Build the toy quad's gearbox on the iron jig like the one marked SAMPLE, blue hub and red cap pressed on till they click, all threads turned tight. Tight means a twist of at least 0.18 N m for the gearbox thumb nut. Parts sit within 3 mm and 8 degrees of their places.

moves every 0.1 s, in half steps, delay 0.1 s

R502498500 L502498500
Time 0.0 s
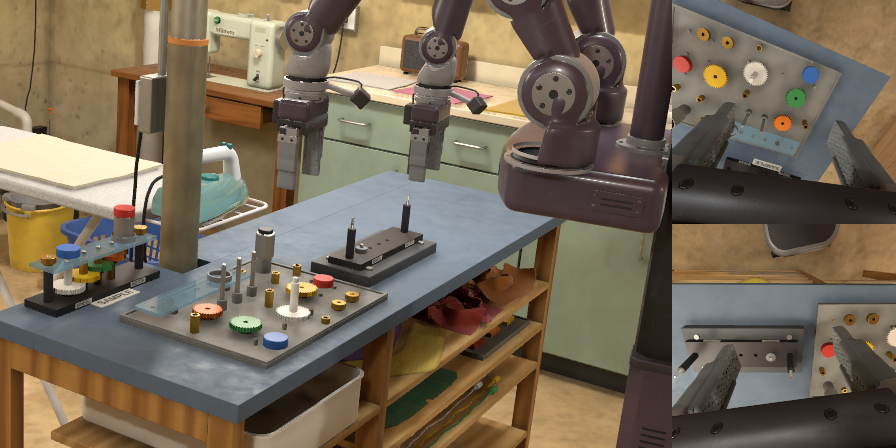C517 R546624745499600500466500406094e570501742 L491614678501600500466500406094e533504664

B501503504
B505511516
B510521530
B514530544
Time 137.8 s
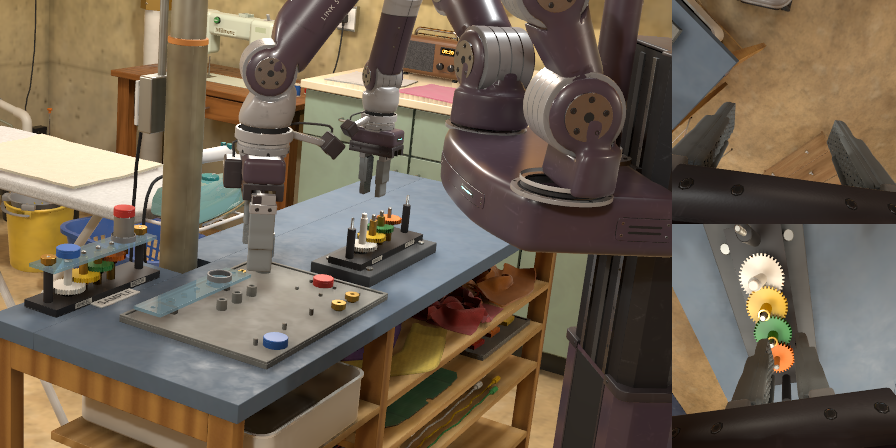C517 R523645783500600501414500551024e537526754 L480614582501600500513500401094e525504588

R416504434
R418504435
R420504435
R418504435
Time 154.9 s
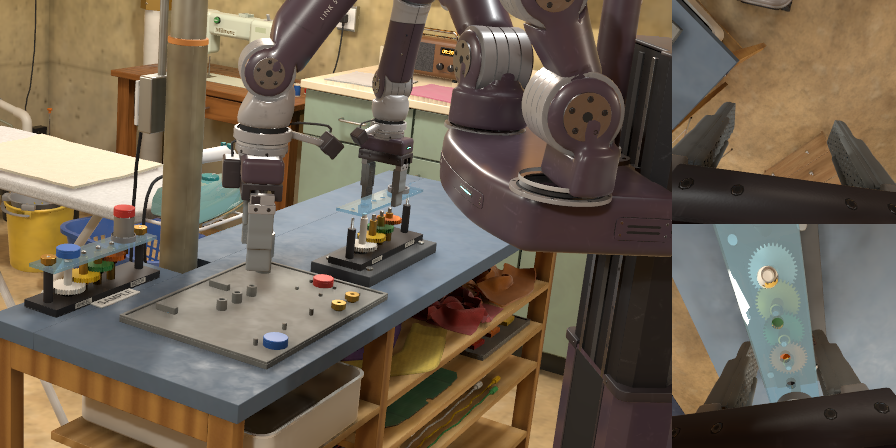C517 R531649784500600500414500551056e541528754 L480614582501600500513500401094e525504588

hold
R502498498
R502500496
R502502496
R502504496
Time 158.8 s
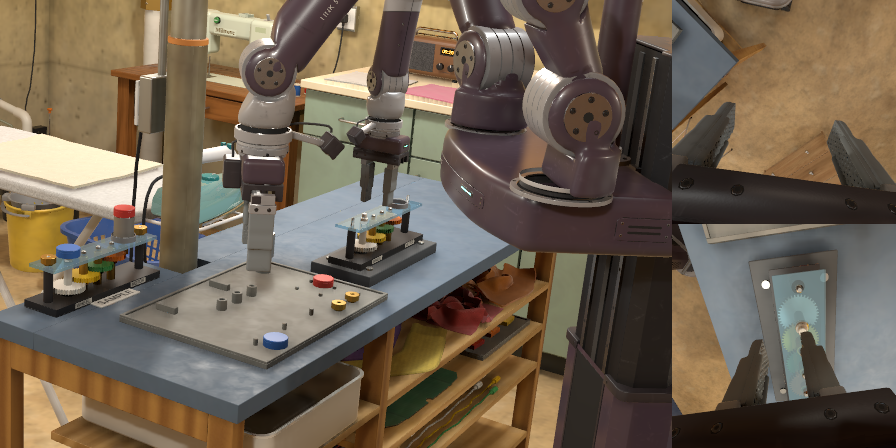C517 R526645764500600501410500544035e535520745 L480614582501600500513500401094e525504588

R481506395498488500500
R481504397498488502500
R481504397500488500500
R481512397500488500500
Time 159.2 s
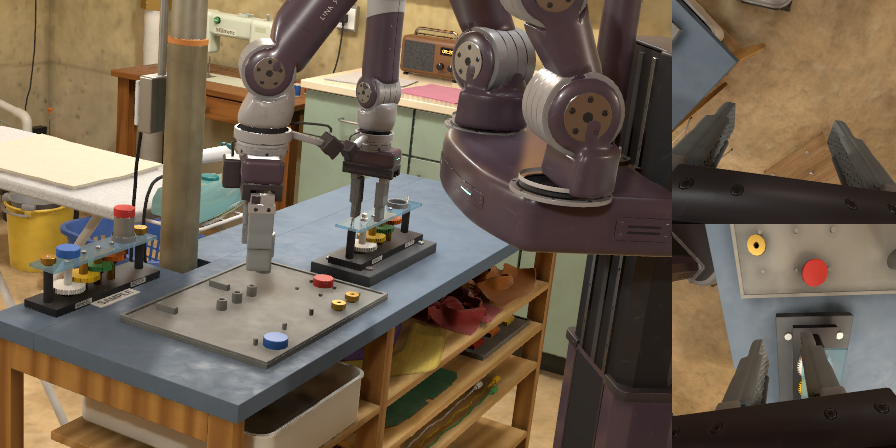C517 R521646742500600500407500536035e526519736 L480614582501600500513500401094e525504589

R482522401498488500500
R487540421498490502500
R493560447498490502500
R498562474
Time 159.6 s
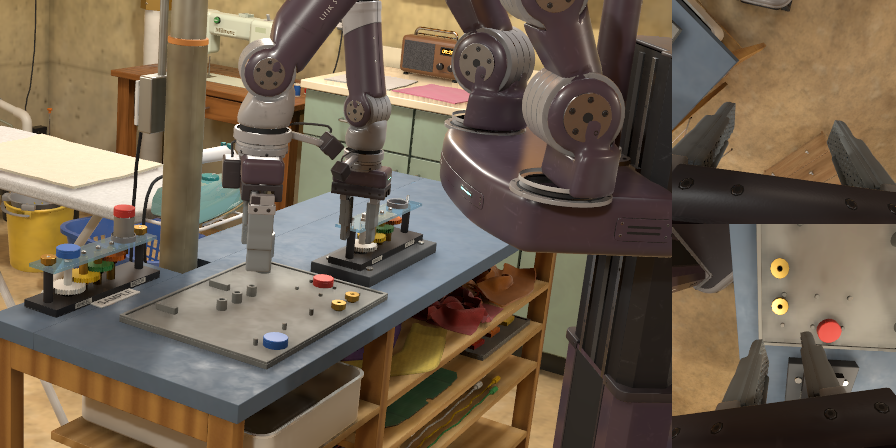C517 R517652721500600501404500528035e512525723 L480614582501600500513500401094e525504589

R501548492
R502528498
hold
hold
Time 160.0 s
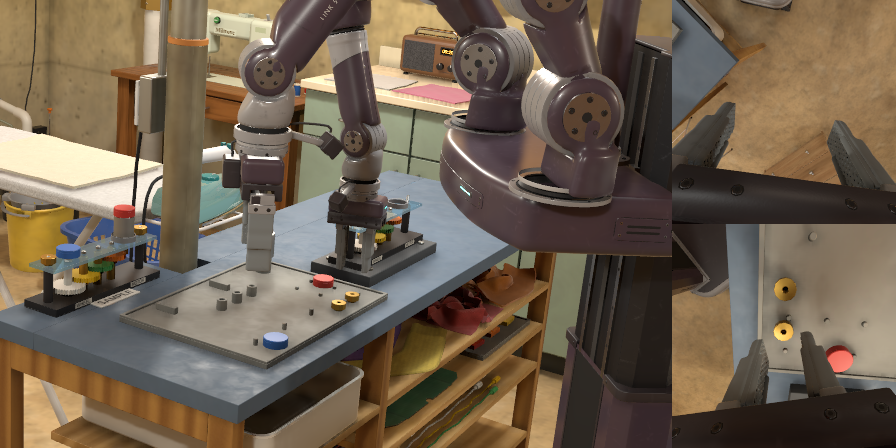C517 R516662718500600500403500525035e507536723 L480614582501600500513500401094e525504589

R504516500
R506536502
R504544502
R502544502
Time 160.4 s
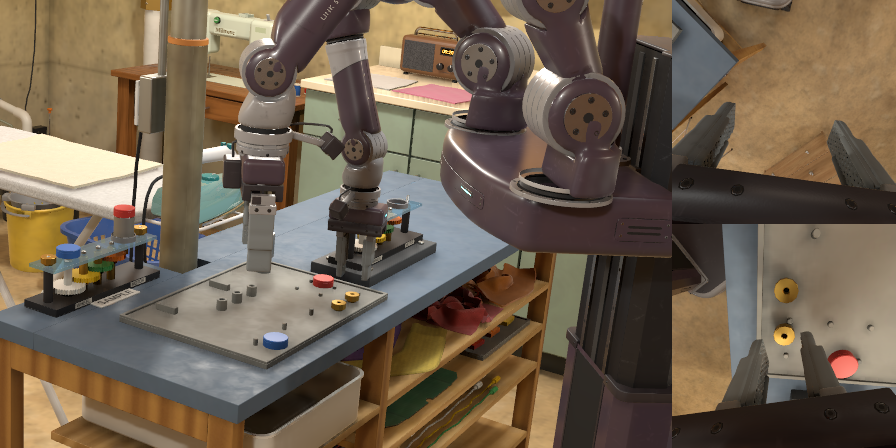C517 R517667718500600500403500525035e506541725 L480614582501600500513500401094e525504589

R502534500
R502520500
R502508498
hold
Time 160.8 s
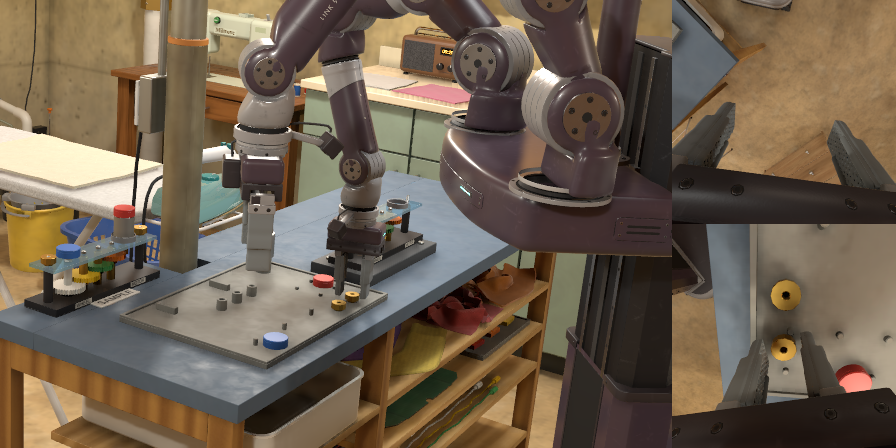C517 R516675719500600500403500525035e505549726 L480614582501600500513500401094e525504589

hold
R502498500500500500465
hold
hold
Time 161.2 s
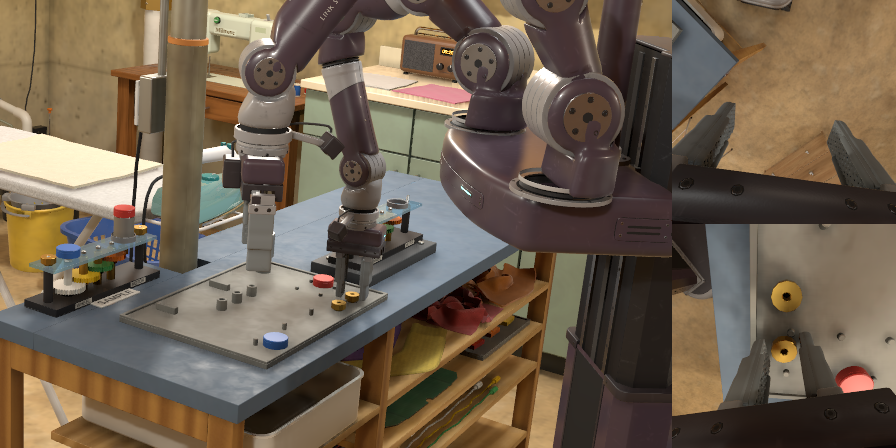C517 R517675718500600500403500525025e505549726 L480614582501600500513500401094e525504589

hold
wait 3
Re517496487 Le498500500
Re533494478 Le496500500
Re538494474 Le496500500
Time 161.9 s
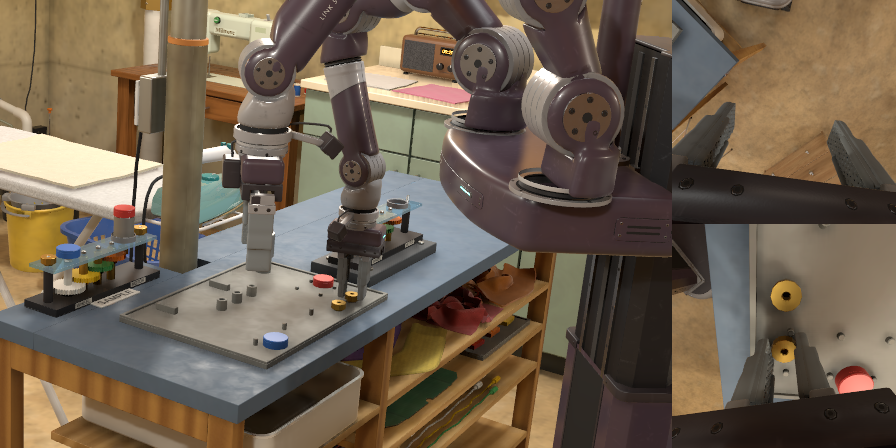C517 R517675718500600500403500525025e507549725 L480614582501600500513500401094e525504589

Re540496473 Le496500500
Re542498471 Le496500500
Re544500471 Le496500500
Re546502471 Le496500500
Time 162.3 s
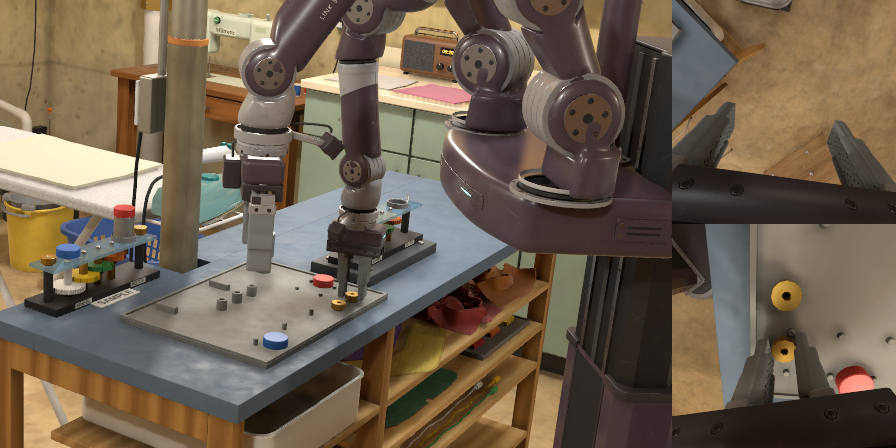C517 R517675718500600500403500525025e515548719 L480614582501600500513500401094e525504588

Re542504475 Le504504500
Re527504482
Re517502489
Re513502491
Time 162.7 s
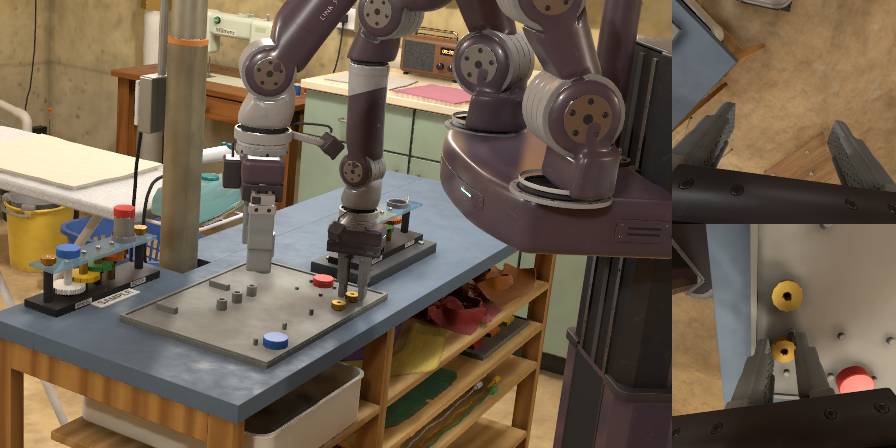C517 R517675718500600500403500525025e523548715 L480614582501600500513500401094e525504588

R502500500e510502495 Le498500500
hold
hold
R502498500
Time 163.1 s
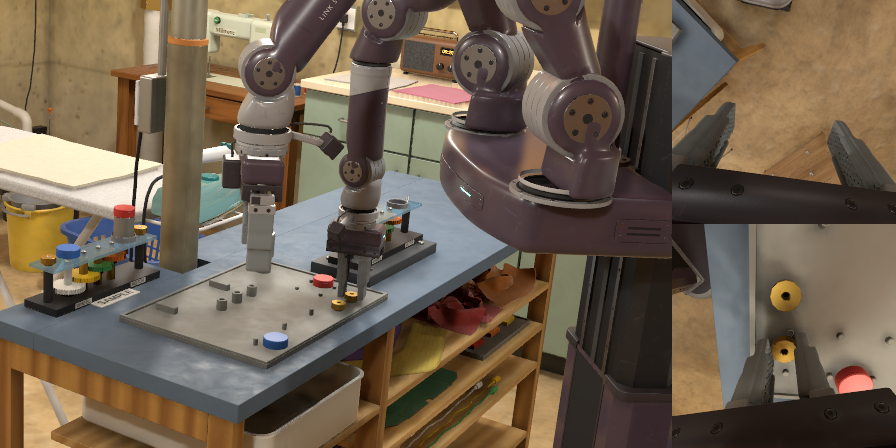C517 R517675718500600500403500525025e524548714 L480614582501600500513500401094e525504588

hold
hold
R502478500502498502500
R502456500502496502500e506458496 Le500500498
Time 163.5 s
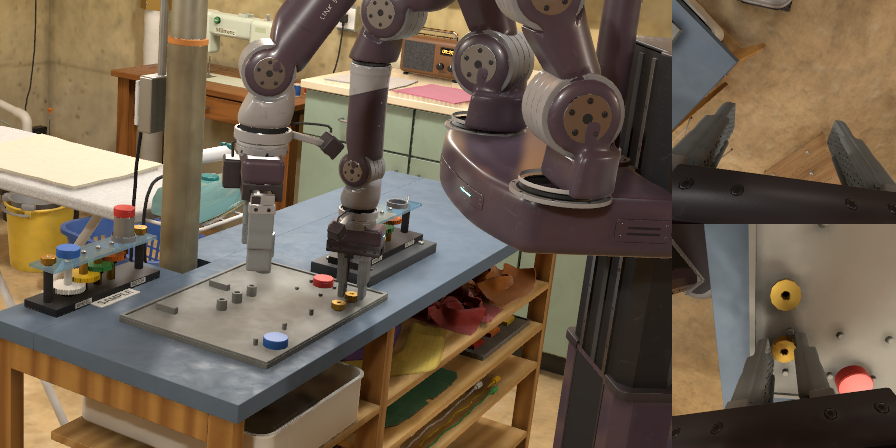C517 R517674719500600500403500525025e524548714 L480614582501600500513500401094e525504588

R502454502500484500500e500456502 Le502500500
R502462506500470498500e498464506 Le502502500
R503468514500466498500e497468512 Le502502500
R501470520500466500500e497470518 Le502500500
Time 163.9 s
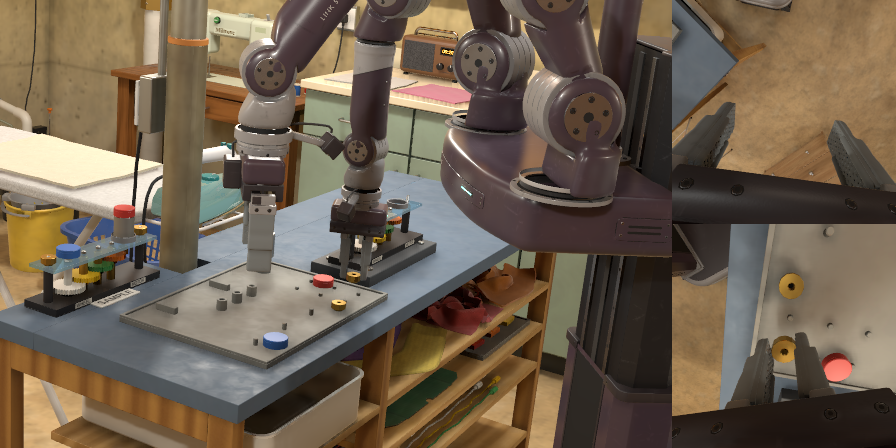C517 R517665720499600501400499509025e525540714 L480614582501600500513500401094e525504588

R501472522500464500500e497474520 Le502500500
R500474526500464500500e497476522 Le502500500
R502478528500466500500
R502480528500466500500
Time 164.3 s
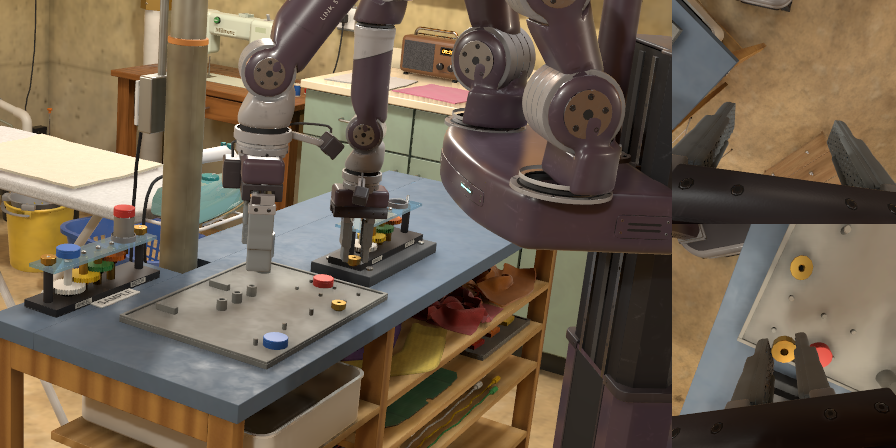C517 R516659725499600500402499482025e524533719 L480614582501600500513500401094e526505589

R500478528500464498500
R500478528502464498500
R502480528500466500500
R502480528500466500500
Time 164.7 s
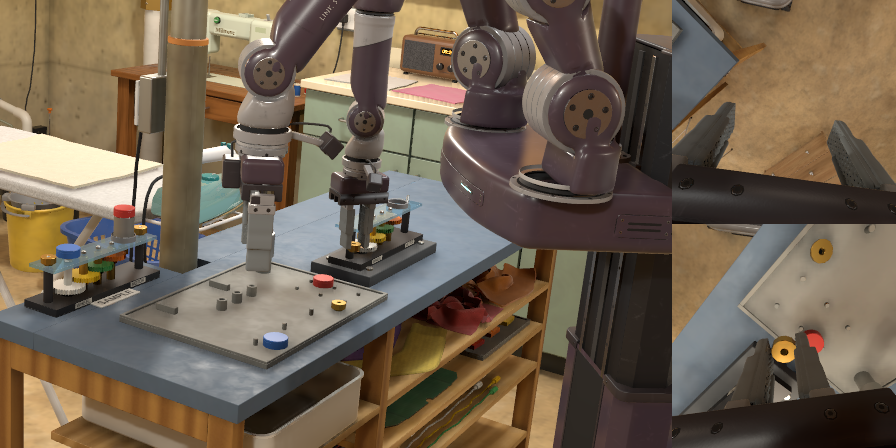C517 R516655732499600500410500456025e524529724 L480614582501600500513500401094e525505589

R502480530500466500500
R500480530500466500500
R500480528500466500500
R502480528502466500500
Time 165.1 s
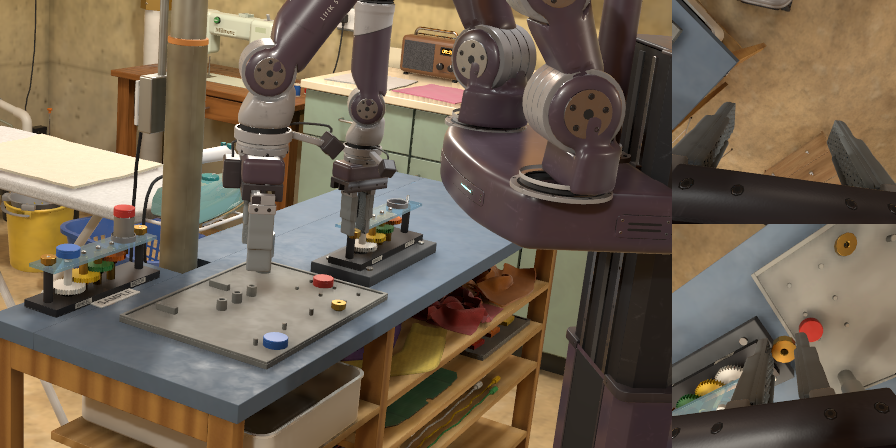C517 R516651738499600500425499433025e523525731 L480614582501600500513500401094e526505589

R502478528502464500500
R502478528500464500500
R500480530500466500500
R500480530500468500500
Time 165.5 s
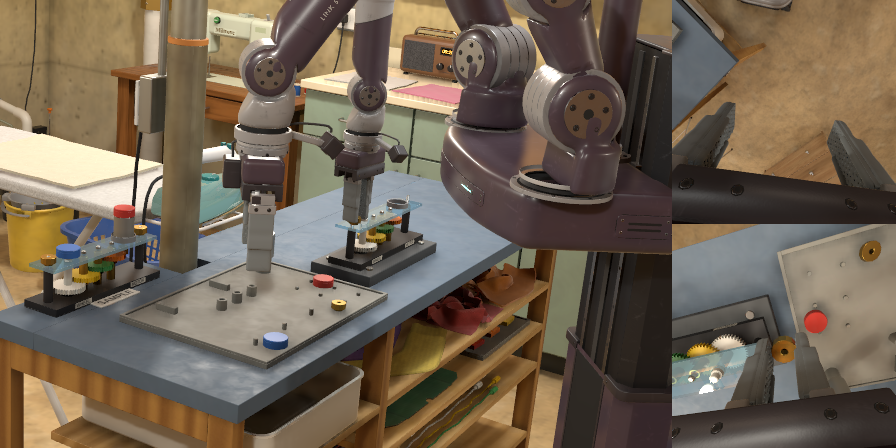C517 R516646745499600500447499415025e523520737 L480614582501600500513500401094e526505589

R498482524500472500500
R499486518500476502500
R499488516500478502500
R501490512500486500500e508496499 Le498498500
